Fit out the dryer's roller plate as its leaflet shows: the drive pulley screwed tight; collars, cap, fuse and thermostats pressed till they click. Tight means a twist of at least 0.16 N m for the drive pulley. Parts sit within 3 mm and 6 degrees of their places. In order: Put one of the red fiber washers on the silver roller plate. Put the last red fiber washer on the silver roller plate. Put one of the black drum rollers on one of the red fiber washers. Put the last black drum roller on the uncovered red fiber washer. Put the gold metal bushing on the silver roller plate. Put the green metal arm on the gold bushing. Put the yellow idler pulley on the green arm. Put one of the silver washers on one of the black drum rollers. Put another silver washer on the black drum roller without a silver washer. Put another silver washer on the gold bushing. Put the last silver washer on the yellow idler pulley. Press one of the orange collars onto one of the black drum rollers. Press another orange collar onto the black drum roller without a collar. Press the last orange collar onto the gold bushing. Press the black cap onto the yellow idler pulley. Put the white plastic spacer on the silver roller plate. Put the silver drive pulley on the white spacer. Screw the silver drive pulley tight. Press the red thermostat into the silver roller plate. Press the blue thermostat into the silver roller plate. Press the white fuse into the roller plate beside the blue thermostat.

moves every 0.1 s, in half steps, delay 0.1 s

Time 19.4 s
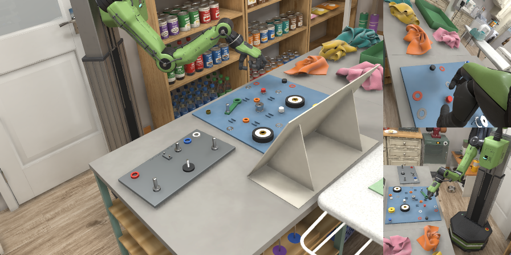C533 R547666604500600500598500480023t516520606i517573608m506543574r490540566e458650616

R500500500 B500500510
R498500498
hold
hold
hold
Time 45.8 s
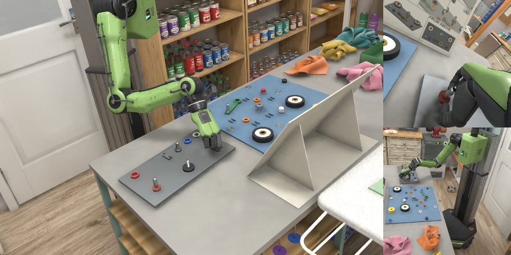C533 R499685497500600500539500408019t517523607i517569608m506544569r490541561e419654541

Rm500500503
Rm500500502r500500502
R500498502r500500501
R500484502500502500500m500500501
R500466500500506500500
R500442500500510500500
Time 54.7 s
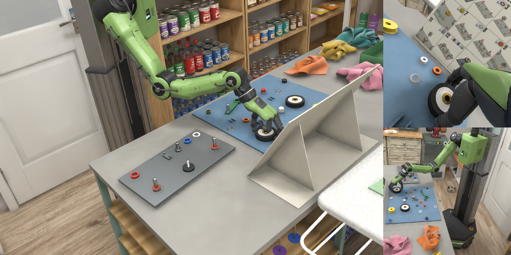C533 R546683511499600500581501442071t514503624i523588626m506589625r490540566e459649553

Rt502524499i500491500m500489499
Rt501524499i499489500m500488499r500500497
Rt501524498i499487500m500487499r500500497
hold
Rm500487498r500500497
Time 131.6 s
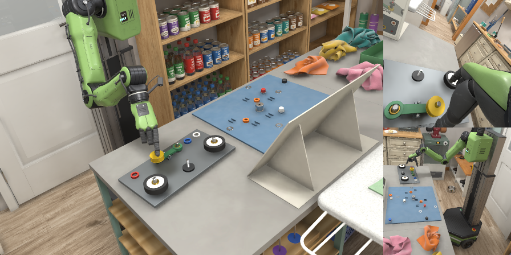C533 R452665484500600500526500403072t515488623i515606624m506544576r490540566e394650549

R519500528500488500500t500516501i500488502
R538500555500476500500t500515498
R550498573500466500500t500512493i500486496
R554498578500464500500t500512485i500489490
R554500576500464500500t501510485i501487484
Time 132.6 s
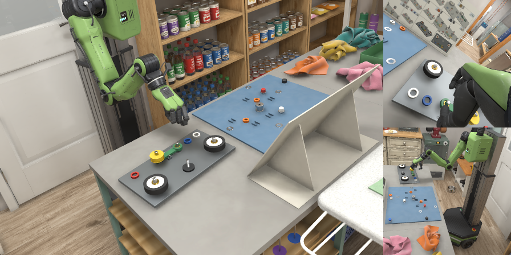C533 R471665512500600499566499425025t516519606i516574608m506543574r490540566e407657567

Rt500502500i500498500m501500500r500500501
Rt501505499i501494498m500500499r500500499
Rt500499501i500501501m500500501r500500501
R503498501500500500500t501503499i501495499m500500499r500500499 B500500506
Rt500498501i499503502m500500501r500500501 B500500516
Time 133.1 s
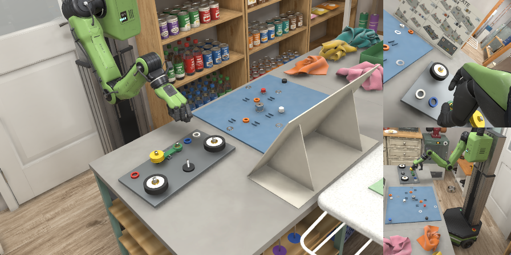C533 R473665514500600500569500427018t517523606i517570607m506543574r490540566e408657569

R500500500 B500500530
Ri499504501 B500500542
R503500501 B500500552
B500500561
B500500569
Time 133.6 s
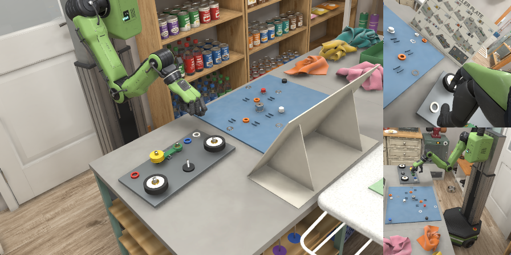C533 R487665523500600500576500436021t517522607i517572608m506543574r490540566e416657570

R501500502 B500500575
B501500579
B501500582
B500500583
B500500582
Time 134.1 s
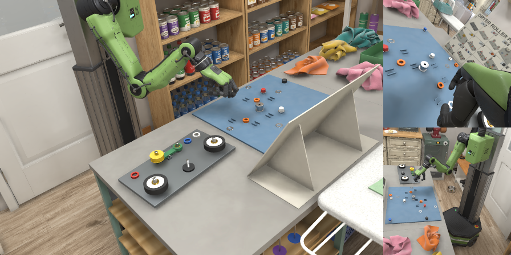C533 R515665551500600500591500458021t517522607i517572608m506543574r490540566e434657577

B501500578
B501500573
B500500566
B500500557
B500500547
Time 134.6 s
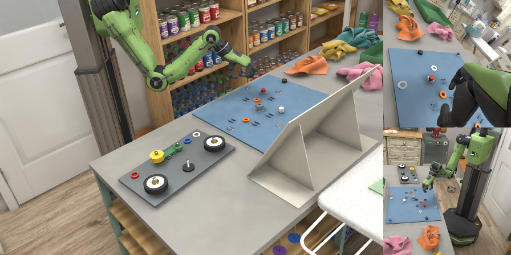C533 R534665585500600500599500484021t517522607i517572608m506543574r490540566e449657589

B501500536
R500500498 B501500525
B500500512
R499500498
hold
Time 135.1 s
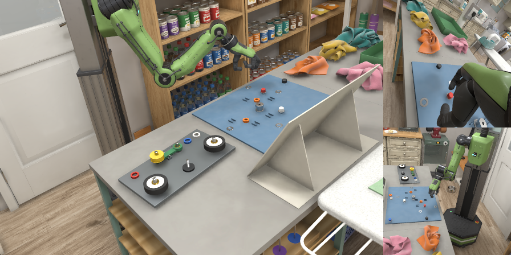C533 R540665601500600500600500496021t517522607i517572608m506543574r490540566e455657595

hold
hold
hold
hold
R506526516500494500500
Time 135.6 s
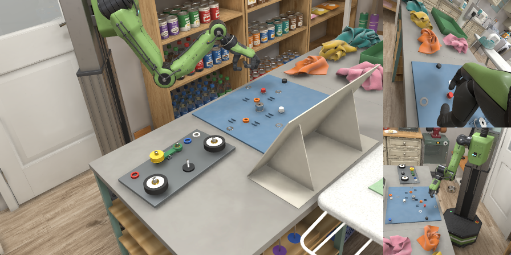C533 R540665601500600500600500496021t517522607i517572608m506543574r490540566e455657595

R512556529500488500500
R511578533500486500500
R509582526500490500500
R504576516500494500500
R502560507
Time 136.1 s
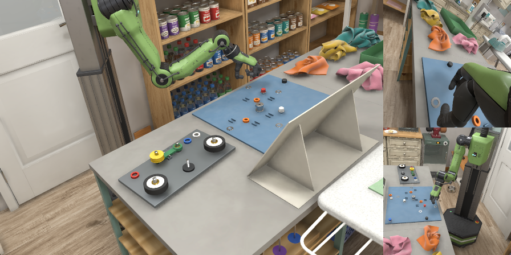C533 R542679606500600500600500504021t517522607i517572608m506543574r490540566e451659599

R499540502
R500524500
R500512500
hold
hold
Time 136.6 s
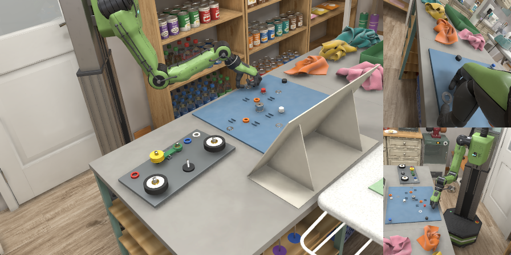C533 R542689607500600500600500505021t517522607i517572607m506543574r490540566e448660599

Rt500504500i500496500
Rt501505499i501495500
hold
Rt500503500i500495501
Ri500496500
Ri500495500
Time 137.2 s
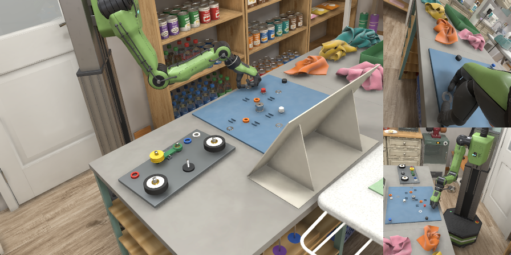C533 R542689607500600500600500505013t517527606i517567607m506543574r490540566e448660599

Rt500502500i500495500
Rt500501500i500500501
Rt500502499i500499499m500500499r500500499
Rt501503498i501497498m500500497r500500497
hold
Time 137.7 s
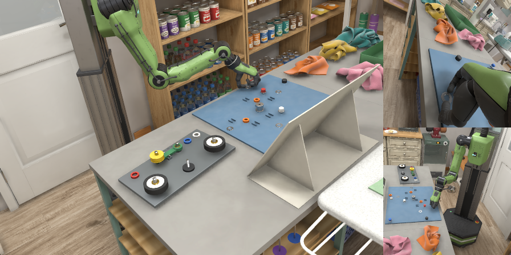C533 R542689607500600500600500505011t517528607i518564608m506543574r490540566e448660599

Rt500504498i501495498m500500497r500500497
Rm500500497r500500497
Rm500500497
R500502500m500500497r500500497
hold
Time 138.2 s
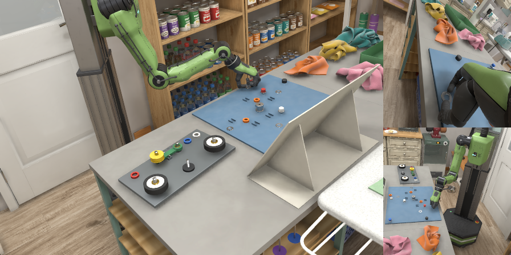C533 R542689607500600500600500505011t518528607i518564608m506543569r490541561e448660599

Rm500500497r500501497
R500498500
R500490500
R500476500m500501498r500501499
R502448501
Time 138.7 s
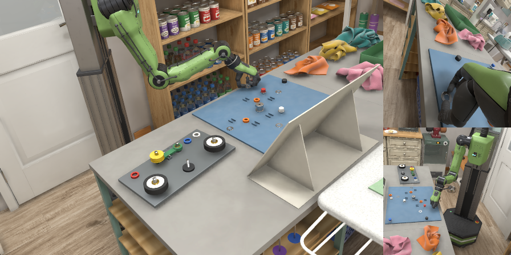C533 R542688607500600500600500505011t518528607i518564608m506544566r490542558e448660599

R501424496
R502414480500508500500
R497420460500516500500
R498448435500526500500
R497478418499534502500
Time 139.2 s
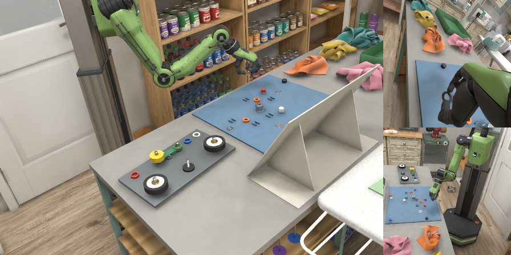C533 R542669601501600500600499497011t518529607i518564608m506545564r490542557e454658597

R496498409499538502500
R496500409500538500500
R496500409500538500500
R496500409498536499500
R497500410498536499500
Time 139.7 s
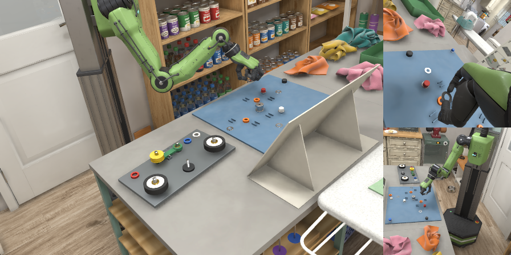C533 R541668579500600501594500465011t518529607i518564608m506545564r490542557e454656580

R497500412500538500500
R497498412500538500500
R495500411499538502500
R495500411498536501500
R495498411498536499500
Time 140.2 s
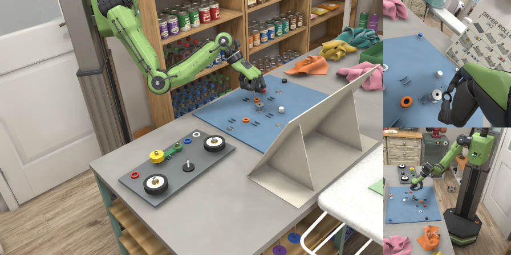C533 R540668556499600501577501436011t518529607i518564608m506545564r490542557e454651566

R495498411498538499500
R495498411500538500500
R495498411500538500500
R494500408498536499500
R495498405498536499500
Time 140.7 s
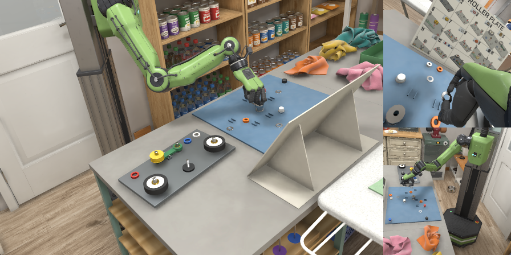C533 R539668534500600501551501414011t518529607i518564608m506545564r490542557e455644555

R494498400500536500500
R494498400500534500500
R493500410500528500500
R494498442498518499500
hold
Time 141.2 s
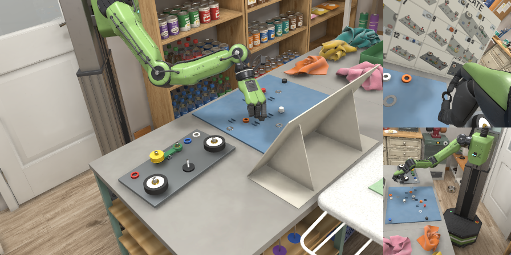C533 R538668509500600501524501403011t518529607i518564608m506545564r490542557e460634547

hold
hold
hold
hold
B500500497
B500500487
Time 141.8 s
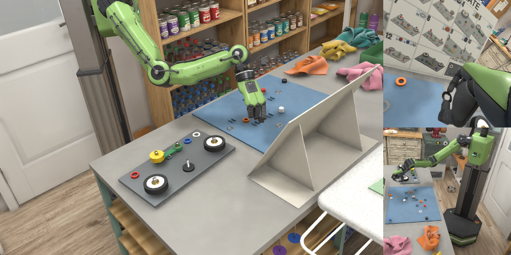C533 R538668509500600500524500403011t518529607i518564608m506545564r490542557e460635547

B500500472
R499500498 B500500457
R497500497 B500500445
B500500435
R498500500 B500500428
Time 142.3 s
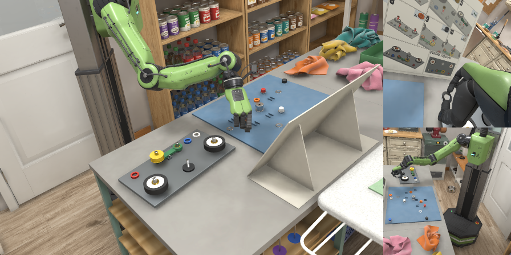C533 R523668494500600500513500401011t518529607i518564608m506545564r490542557e449635541

B500500424
B500500423
R500500500t498503498i501494498 B500500424
B500500428
B500500436
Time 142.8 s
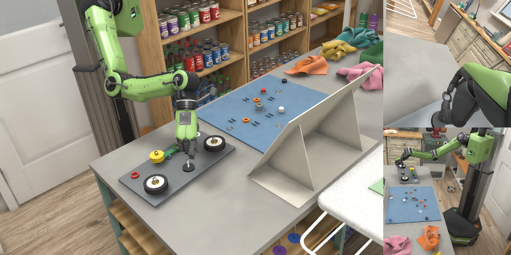C533 R479668466500600500486500401011t518529607i518564608m506545564r490542557e421635531

B500500447
B500500459
R502498502 B500500473
B500500488
R503500503
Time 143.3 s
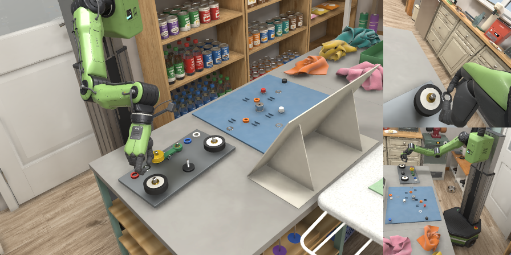C533 R448668455500600500469500405011t516529607i518564608m506545564r490542557e402635529

R503500503
hold
hold
hold
R513502494500492500500
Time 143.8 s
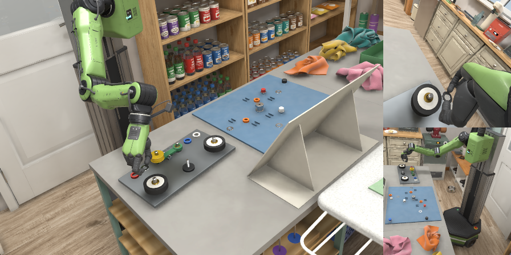C533 R447668455500600500468500405011t516529607i518564608m506545564r490542557e401635529

R524506489500486500500
R530510488500482500500
R526514489500484500500
R517520493500488500500
R508528498500492500500
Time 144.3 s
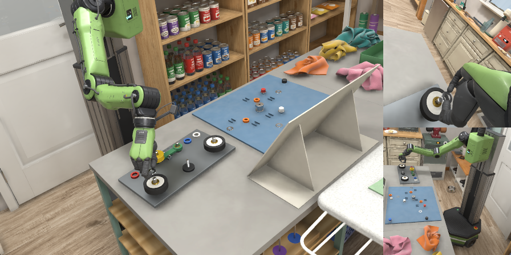C533 R453671452500600500481500402011t516529607i518564608m506545564r490542557e406634529

R502534499500494500500
R500534500499496498500
R500528500498496499500
R501520502
R500510500500498500500t501503499
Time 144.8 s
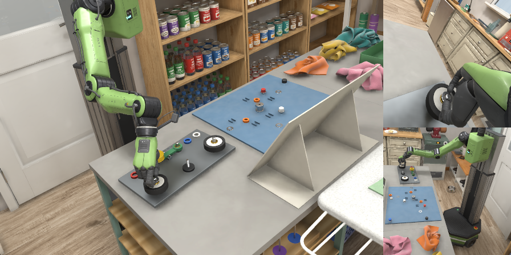C533 R454679452500600500485500401011t516529607i518564608m506545564r490542557e405636531

R500504500
hold
hold
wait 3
R498500501
hold
